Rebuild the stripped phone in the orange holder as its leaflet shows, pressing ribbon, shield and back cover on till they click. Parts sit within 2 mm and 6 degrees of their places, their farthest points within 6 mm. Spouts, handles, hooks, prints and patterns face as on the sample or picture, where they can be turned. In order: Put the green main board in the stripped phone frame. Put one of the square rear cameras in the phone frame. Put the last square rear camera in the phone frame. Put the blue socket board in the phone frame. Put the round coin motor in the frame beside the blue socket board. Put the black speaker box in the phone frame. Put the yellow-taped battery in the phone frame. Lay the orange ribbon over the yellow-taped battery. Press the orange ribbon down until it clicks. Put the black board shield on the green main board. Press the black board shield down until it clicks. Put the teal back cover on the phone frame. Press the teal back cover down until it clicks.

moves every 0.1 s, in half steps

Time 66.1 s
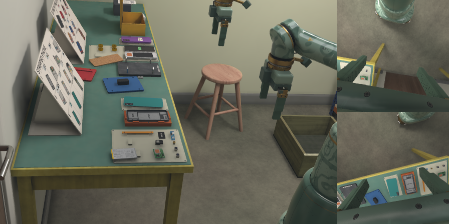C531 R559638619500600500511500401110e620557649 L587647512499600500511500401110e652595479

hold
Le490498484
Le474494457
Le461488440
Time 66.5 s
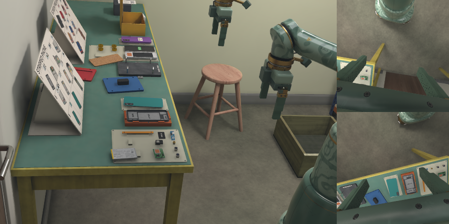C531 R559638619500600500511500401110e620557649 L587647513499600499511499401110e649595475

R501498498 Le457482439
Le453476441
Le450470444
L501498498e449466449
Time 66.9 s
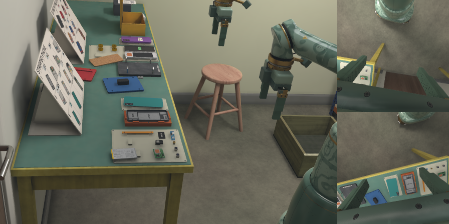C531 R559638619500600500511500401110e620557649 L587647513499600499511499401110e639590462

L501498498e448462456
R500498500 Le449458461
R500488500 L501490498e464468474
R500472500 L501476498e482482484
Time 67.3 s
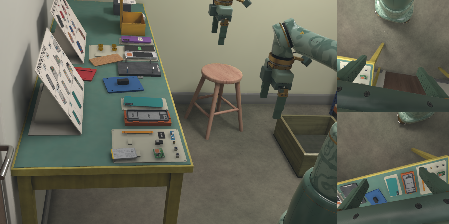C531 R559637619500600500511500401110e620556649 L587645512499600500511500401110e629582454

R503446500 L502452501
R503422500 L500428500
R500410500 L500412500
R501410498 L498404499e460458482
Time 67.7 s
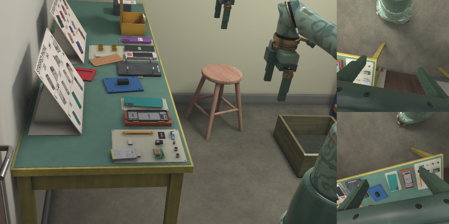C531 R559622619500600500511500401110e620550653 L587632513499600500511500401110e626578451

R501430498 L498400499e453448481
R500454500 L500398500
R502476501 L500404500
R500490500 L500414500
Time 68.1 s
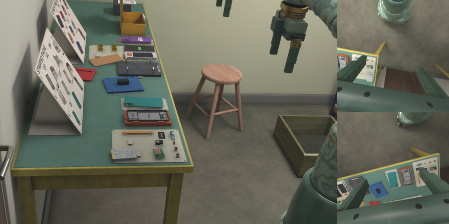C531 R559611619500600500511500401110e621545656 L587608512498600500511500401110e616566447

L500434500
L500456500498500499500
L500478500e490486502
hold
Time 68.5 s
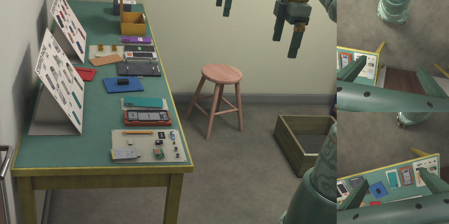C531 R559611619500600500511500401110e620545656 L587600512499600499511500401110e611558446

L502498501
hold
hold
R503502500 L501502498
R503508500e500508500 L501508498e492492493
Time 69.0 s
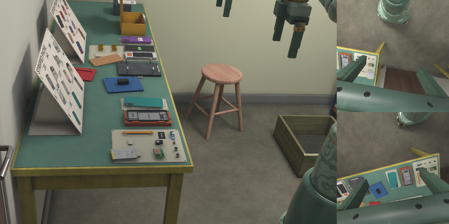C531 R559611619500600500511500401110e621545656 L587600512499600499511499401110e611559446

R500514500e500516500 L500516500e487488491
R500522500e500524500 L498522499e487494491
R500528500e500530500 L498528499e488504492
R500536500e500536500 L501534498e490512494
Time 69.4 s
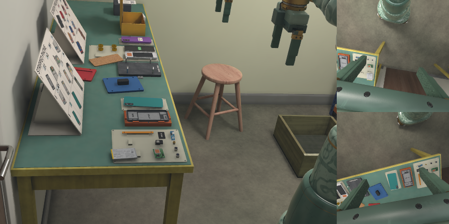C531 R559617619500600500511500401110e621550656 L587606512499600499511499401110e609558444

R500540500e500540500 L503540500e491518495
R501546498e500544500 L500546500e493524496
R503554500e501548498 L500554500e494530498
R502550501e500546500 L500550500e494530498
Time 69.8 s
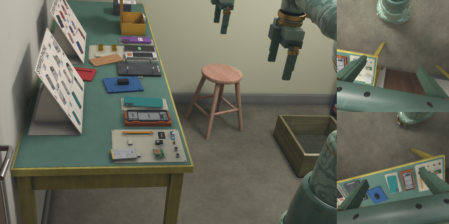C531 R559628619501600500511500401110e620560655 L587617512499600499511499401110e607563443

R500544500e500544500 L500544500e494530498
R500540500e500542500 L501540498e494530498
R501540498e500542500 L503540500e496530499
R500538500e500538500 L502536501e496528499
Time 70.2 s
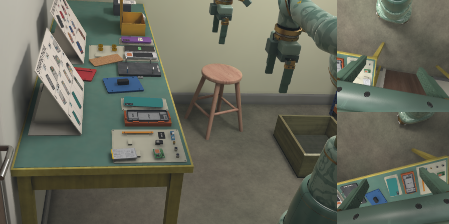C531 R559636619500600500511500401110e620569656 L587625512499600499511499401110e606570443

R500536500e499536502 L500536500e496528499
R500538500e499538502 L501540498e496530499
R501542498e500542500 L501544498e496532499
R501542498e500542500 L500540500e496532499
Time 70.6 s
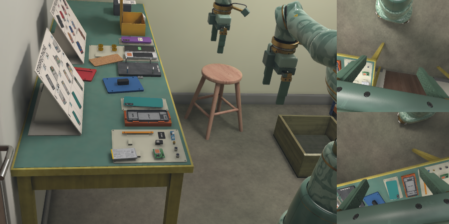C531 R559646619500600500511500401110e620578656 L587636512499600499511499401110e605576443

R500538500e499540502 L500538500e494532500
R502540501e499540502 L502540501e494534500
R502542501e499542502 L502540501e496534499
R502540501e499540502 L500540500e496532499
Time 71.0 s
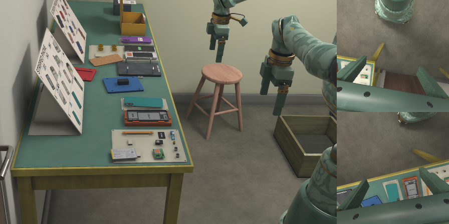C531 R559656619500600500511500401110e620587656 L587644513499600499511500401110e604584443

R501538498e499538502 L501538498e496530499
R501538498e499538502 L501538498e496530499
R500538500e499538502 L501538498e494530500
R500538500e499538502 L500538500e493532499
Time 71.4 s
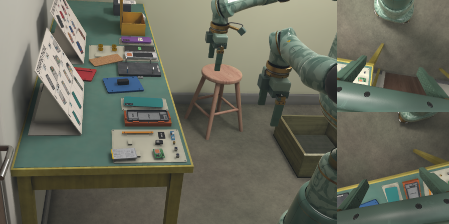C531 R559664619500600500511500401110e620595656 L587653512499600499511499401110e603590442

R500540500e499540502 L502540501e493534499
R502540501e499542502 L502540501e493534499
R503540500e499542502 L500540500e493534499
R501542498e499542502 L501542498e493534499
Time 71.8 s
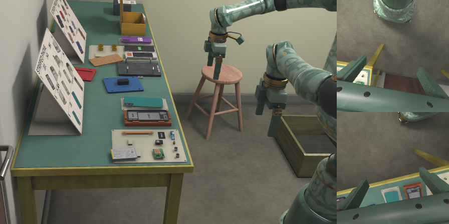C531 R559673619500600500511500401110e620604657 L587662512499600499511500401110e601598442

R500538500e496540502 L501540498e493532499
R500540500e496540502 L500540500e493534499
R500540500e496540502 L500540500e492534501
R501542498e497540503 L500542500e492534501
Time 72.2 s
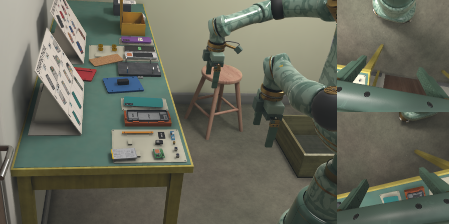C531 R559682619500600500511500401110e619613657 L587671512499600499511500401110e600605442

R501538498e497540503 L500538500e490532499
R502540501e497540503 L503540500e490534499
R502540501e497540503 L503540500e490532499
R500542500e496540502 L500542500e489532501
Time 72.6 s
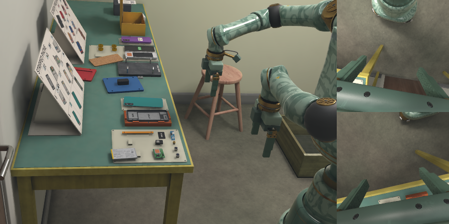C531 R559691619500600500511500401110e619621658 L587680512499600500511500401110e597612442

R500542500e496540502 L500540500e489530501
R501538498e497538503 L500536500e489526501
R501530498e497534503 L501530498e487522500
R503522500e498530506 L501524498e487516500
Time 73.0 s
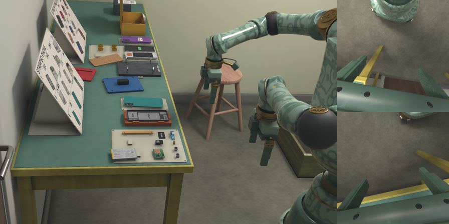C531 R559699619500600500511500401110e618630658 L587688512499600499511500401110e595618442

R502516501e499520504 L500518500e490508502
R500508500e499510502 L502510501e495498503
R500502500 Le497494503
L501500498
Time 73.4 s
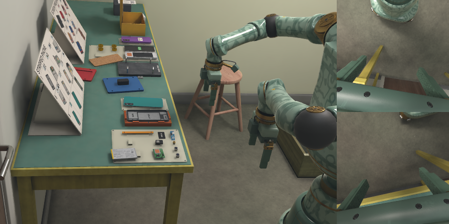C531 R559700619500600500511500401110e618632659 L587689513499600499511500401110e593618443

hold
hold
hold
hold
B502500500
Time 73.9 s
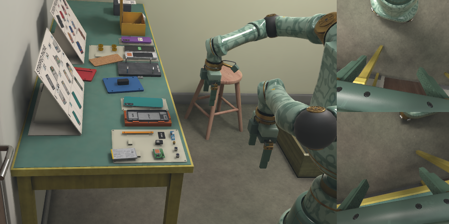C531 R559701619500600500511500401110e618632659 L587689512499600500511500401110e593618442

B505500500
B509501500
B512501500
B514502500
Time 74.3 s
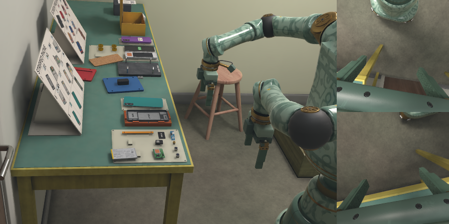C531 R556701618500600500511500401110e615632658 L583689512499600499511500401110e590618442

B517502500
B520502500
B522502500
B524502500
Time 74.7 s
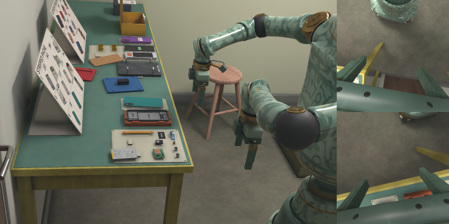C531 R546701616500600500511500401110e606632657 L574690510499600499511500401110e582618440

B526502500
B527502500
B528503500
B528503500
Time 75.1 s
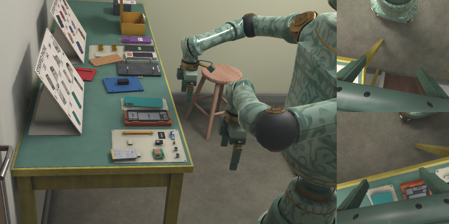C531 R534701614500600500511500401110e595632654 L562689507499600499511500401110e570618438

B529503500
B529502500
B528502500
B527502500
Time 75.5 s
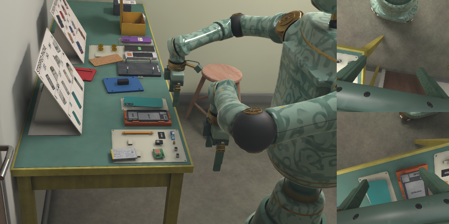C531 R523701612500600500511500401110e583632652 L551690505499600500511500401110e558618435

B526503500
B524503500
B522502500
B520501500
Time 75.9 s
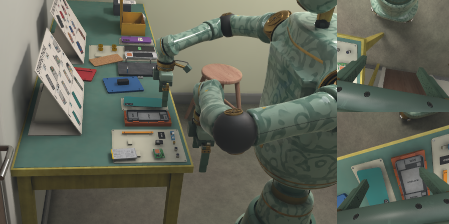C531 R512701609500600500511500401110e572632650 L540690503499600500511500401110e547618433

B517501500
B515502500
B512501500
B509501500
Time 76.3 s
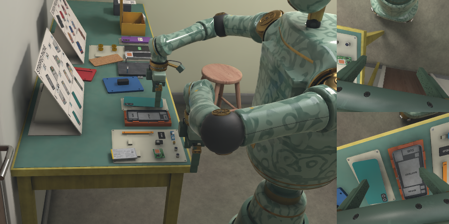C531 R506701608500600500511500401110e566632648 L534690501499600500511500401110e541618432

B505501500
hold
hold
hold
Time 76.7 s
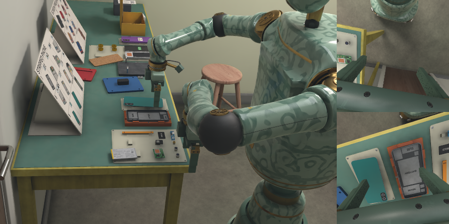C531 R505701608500600500511500401110e564632648 L533689501499600500511500401110e540618431

hold
hold
R502494489500492500500 L503500490
R504490471500480500460 L507498477
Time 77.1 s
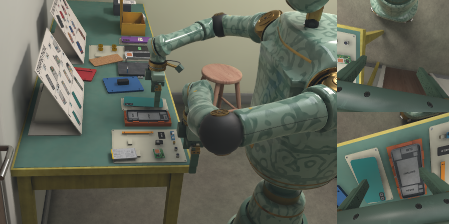C531 R506700606500600500515500401107e564633648 L533690500499600499511500401110e540618431

R506494444500462500460 L512498458
R508504420500446500460 L517500441
R511510404500434500473 L518500433
R511510396500428500500 L518500436
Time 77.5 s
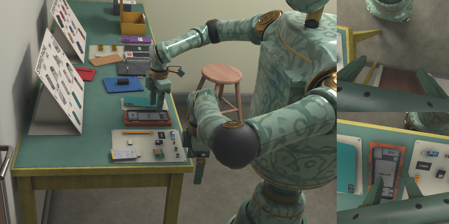C531 R507701588500600500555500416043e558638642 L537689487499600500511500401110e546618419

R509510394500426500500 L515500452
R512512394500426500500 L509498471
R511514396498426499500 L503498487
R511512396498426499500 L501500496
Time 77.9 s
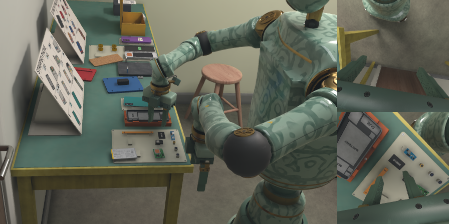C531 R509704565501600500591499459043e548646629 L538689482499600500511500401110e550617413

R512512394499426502500
R511514396499428502500
R508520404500434500500
R508528420500444500500
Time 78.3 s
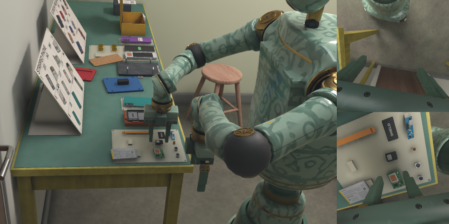C531 R511707546501600500600499505043e540652612 L538690482499600499511500401110e550617413

R506532453497466500500
R504530483497486500500
R500518497e511516494
hold
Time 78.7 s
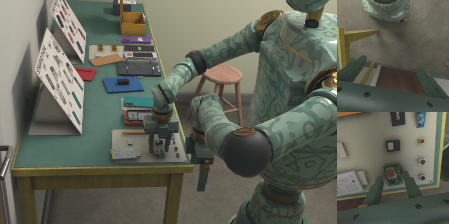C531 R512713539501600499598499521043e541657606 L538689482499600499511500401110e550617413

hold
R502498501
R502500501
R503504500502500501500
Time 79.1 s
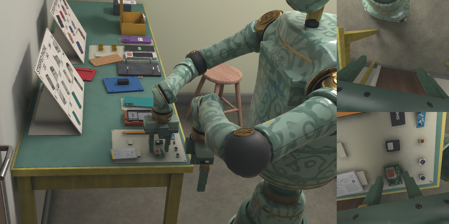C531 R512713539501600500598499521043e541657606 L538690482499600499511500401110e550617413

R504508498
R503510500502500501500
R502510501
hold
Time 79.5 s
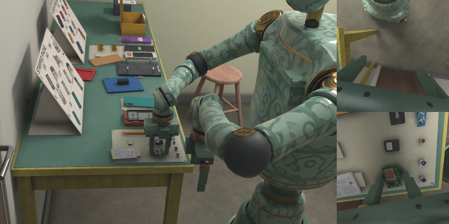C531 R513715539500600500598500521043e541658605 L538690482499600499511500401110e550617413

hold
R500498500500500500488
hold
hold
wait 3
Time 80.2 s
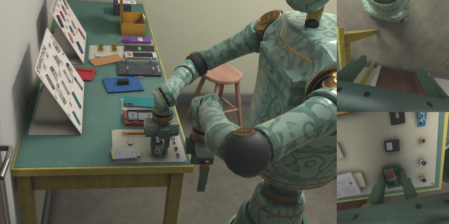C531 R512715539500600500598500521033e541658605 L538690482499600499511500401110e550617413

R500486500
R499472504
R493462523
R482458545498502499500
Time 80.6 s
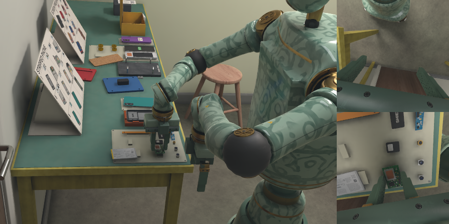C531 R512710541500600500598500521033e540655608 L538690482499600500511500401110e550617413

R470472572498504496500
R464490588
R462498594498502496500
R462498594498504496500
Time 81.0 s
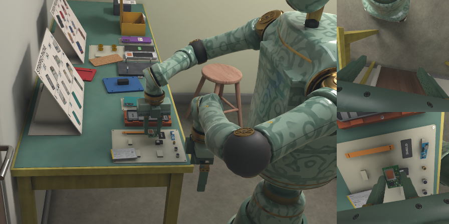C531 R505707556502600499598498519033e543650619 L538690482499600500511500401110e550617413

R460498595500504497500
R462500594500502497500e521490534
R462500594500504497500
R461500591500504497500
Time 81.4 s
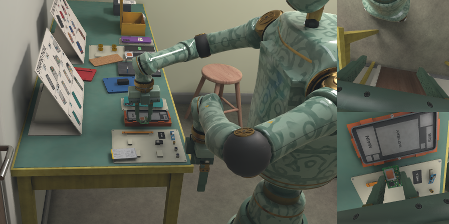C531 R496707579506600498598495516033e547647627 L538690482499600500511500401110e550617413

R464502585500502497500
R469508573498502499500
R480514548
R492520522
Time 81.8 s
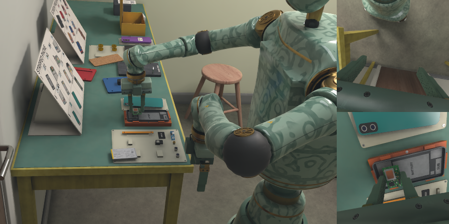C531 R489709595507600497599493515033e549646630 L538690482499600499511500401110e550617413

R499514504
hold
hold
hold
hold
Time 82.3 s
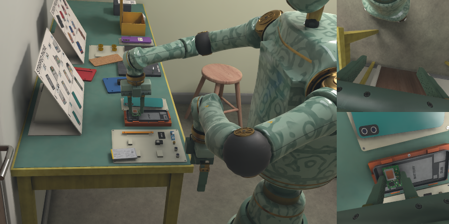C531 R489711595507600497599494515033e549646630 L538690482499600499511500401110e550617413

hold
R500498500
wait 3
R501504498
R501510498501502498500
R501510498
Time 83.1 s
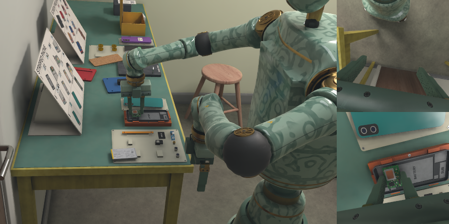C531 R489712595507600497599493514033e549647629 L538690482499600499511500401110e550617413

R500506500
R502504501
hold
R500500503
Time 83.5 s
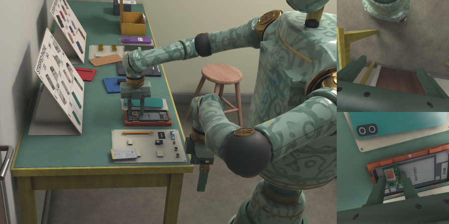C531 R489713595508600498599493514033e549647629 L538690482499600499511500401110e550617413

R500500503500500500504
hold
hold
R500498500
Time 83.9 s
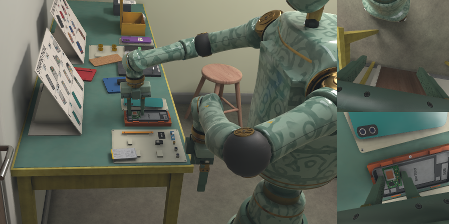C531 R489713596508600498599493514037e549647629 L538690482499600499511500401110e550617413

hold
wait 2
R500498500501500508500
R501498498500500516500
R503496500500500518500
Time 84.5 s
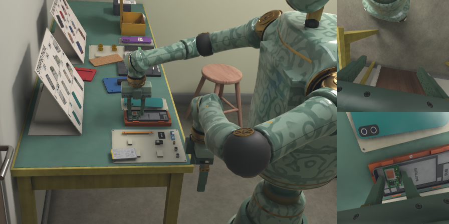C531 R488713596502600498599498514037e551647631 L538690482499600499511500401110e550617413

R501496498500500521500
R500498500500500521500
R500498500501500517500
R496498499501500508500
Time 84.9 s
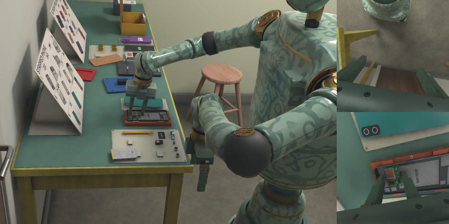C531 R488712596487599498598513514037e556647635 L538690482499600499511500401110e550617413

R491500498
R489500498
R489500498
R491498498
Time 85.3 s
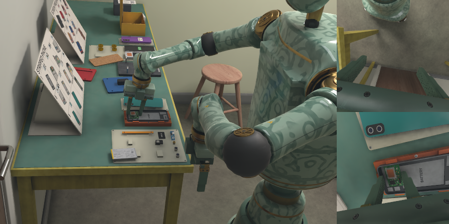C531 R486712595487599498598514514037e555648634 L538690482499600499511500401110e550617413

R493498499
hold
hold
R503498500
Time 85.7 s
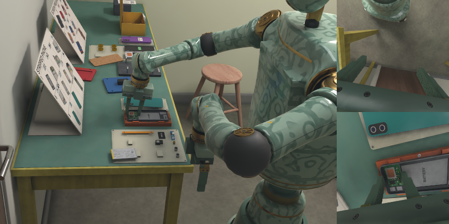C531 R485712595487599498598514514037e554648633 L538690482499600499511500401110e550617413

R507496501
hold
hold
hold
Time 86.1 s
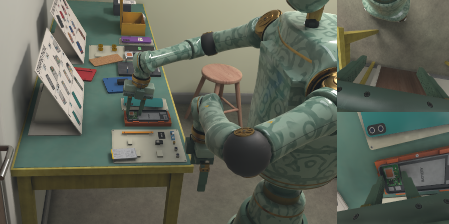C531 R486712595486599498598514514037e555648634 L538690482499600499511500401110e550617413

R501488498
R507476492500500500482
R525474474
R545480451501498496500
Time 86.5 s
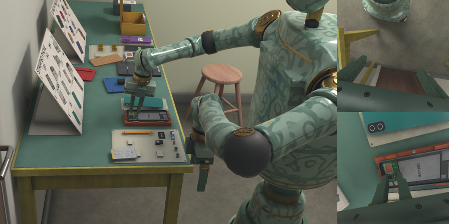C531 R487709594486599498598514514019e555646635 L538690482499600499511500401110e550617413

R558488436501498493500
R564496429501500493500
R567500425501500493500
R568500424501500493500
